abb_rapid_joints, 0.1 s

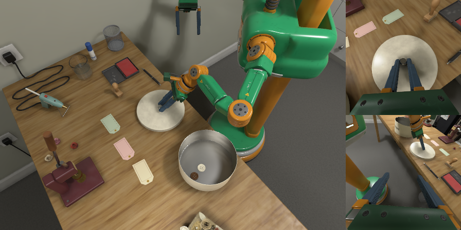R joints 56 45 -36 97 -65 89 -60, 347 -61 126, -14 80 -58, 97 24 10, 80. L joints 41 75 -46 131 43 -80 -111, 411 288 33, 60 18 -78, 29 -96 -1, 20. Torso joints 638. Camera 256 797 838, 11 -51 -86, -99 -16 -3
T_ROB_R: MoveAbsJ [55.9,45.2,-35.7,96.7,-65.1,89.4,-60.0], vmax, fine, tool0;
T_ROB_R: g_MoveTo 80.0;
T_ROB_L: MoveAbsJ [40.9,74.6,-46.1,130.8,42.5,-80.1,-110.7], vmax, fine, tool0;
T_ROB_L: g_MoveTo 20.4;
Set_torso [638.5];

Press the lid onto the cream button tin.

T_ROB_R: MoveAbsJ [55.9,45.2,-35.8,96.6,-65.2,89.4,-59.9], vmax, fine, tool0;
T_ROB_L: MoveAbsJ [40.9,74.6,-46.1,130.6,42.6,-79.9,-110.8], vmax, fine, tool0;
T_ROB_L: g_MoveTo 0.2;
